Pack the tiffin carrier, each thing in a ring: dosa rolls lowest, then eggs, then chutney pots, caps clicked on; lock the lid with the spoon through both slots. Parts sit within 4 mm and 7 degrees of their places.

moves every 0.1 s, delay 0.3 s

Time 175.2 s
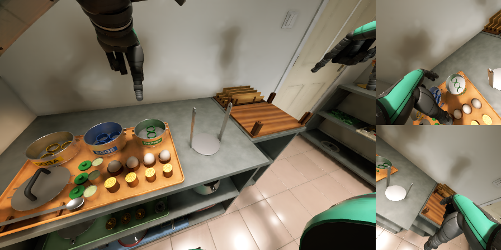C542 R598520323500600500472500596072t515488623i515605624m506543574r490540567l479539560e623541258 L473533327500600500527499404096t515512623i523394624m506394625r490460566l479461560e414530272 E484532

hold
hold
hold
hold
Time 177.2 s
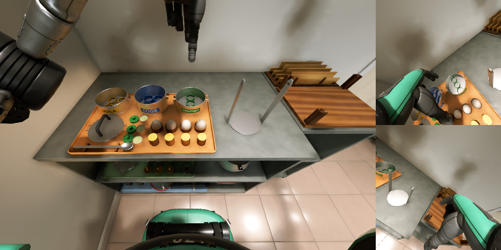C552 R619521306493600500492500600072t515488623i515605624m506543574r490540567l479539560e627539231 L501529332500600500500500400096t515512623i523394624m506394625r490460566l479461560e430526295 E500542

R491510525501495502500e497502515
R491510526500495501500e498497513
R491510526500496501500e498496513
R490509526500496501500e497497514
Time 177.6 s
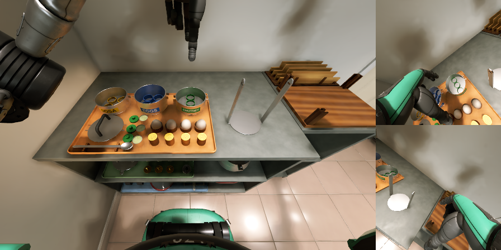C552 R617524314489599499487499599072t515488623i515606624m506543574r490540567l479539560e627539236 L501529332500600500500500400096t515512623i523394624m506394625r490460566l479461560e430526295 E500542

R490508525501496500500e497496514
R491507524501497499500e497494512
R492507523501497499500e498491509
R493506521501497498500e498490509
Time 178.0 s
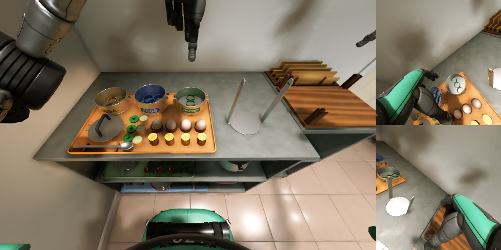C552 R612529326487599498479499598072t515488623i515606624m506543574r490540567l479539560e626538242 L501529332500600500500500400096t515512623i523394624m506394625r490460566l479461560e430526295 E500542

R495506519501498498500e498492508
R496505518501499497500e498491507
R498504517501499497500e498490506
R499503514501499497500e498490507
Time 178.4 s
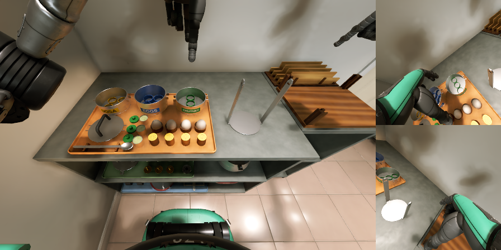C552 R610532334488599498475499597072t515488623i515606624m506543574r490540567l479539560e624535247 L501529332500600500500500400096t515512623i523394624m506394625r490460566l479461560e430526295 E500542

R501502513501500497500e498491506
R502502511501500496500e499491502
R502502509501500496500e499491503
R503501507501500497500e499493503
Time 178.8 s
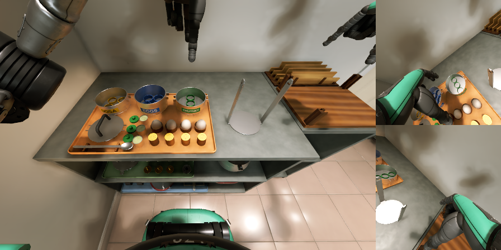C552 R608534342493600499473499596072t515488623i515606624m506543574r490540567l479539560e623531250 L501529332500600500500500400096t515512623i523394624m506394625r490460566l479461560e430526295 E500542

R503500506501501498500e499494503
R503500505500501498500e499495502
R502500504e499496501
R502499502501500499500e500498501
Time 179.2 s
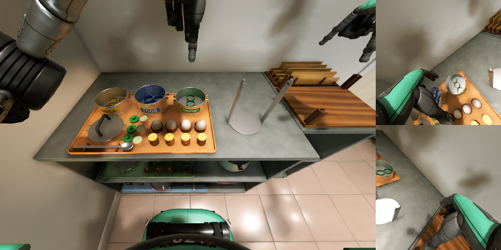C552 R609535346498600499473500596072t515488623i515606624m506543574r490540567l479539560e623528251 L501529332500600500500500400096t515512623i523394624m506394625r490460566l479461560e430526295 E500542

R501499501501500499500e500499500
Re501499498
hold
hold
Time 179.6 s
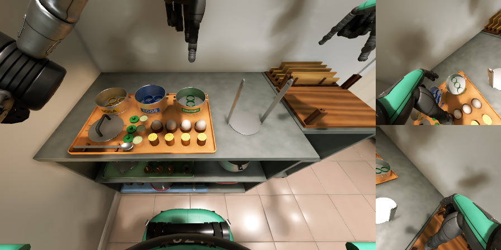C552 R611535348499600500474500596072t515488623i515606624m506543574r490540567l479539560e622526252 L501529332500600500500500400096t515512623i523394624m506394625r490460566l479461560e430526295 E500542

hold
hold
hold
R500499499
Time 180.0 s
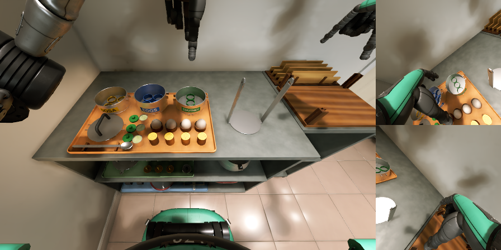C552 R611535348500600500474500596072t515488623i515606624m506543574r490540567l479539560e622525251 L501529332500600500500500400096t515512623i523394624m506394625r490460566l479461560e430526295 E500542

hold
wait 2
Rt500505501i500496501 L492510495501496500500t500495501i501508501m500505500e486497496
Rt500510501i500490501 L483522490501492500500t500490501i501514501m500511500e474496493
Rt500512501i500488501 L475534485501488500500t500488501i500514501m500512500e464495489
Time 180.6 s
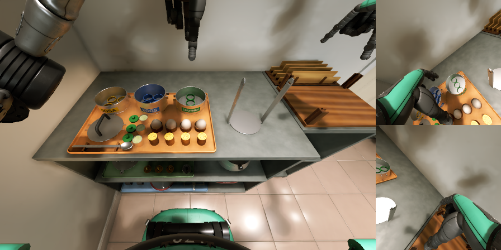C552 R611535348500600500474500596072t515488623i515606624m506543574r490540567l479539560e622525251 L501529332500600500500500400096t515512623i523394624m506394625r490460566l479461560e430526295 E500542

Rt500513500i500487500 L470541482501486500500t500487500i500512500m500512500e463495487
Rt500512500i500487500 L468543481502484501500t500488500i500511500m500512500e462490484
Rt500513500i500487500 L468544481502484501500t500487500i500511500m500512500e466488483
Rt500508500i500493500r500500499 L468543481501484501500t500488500i500505500m500512500e472487483
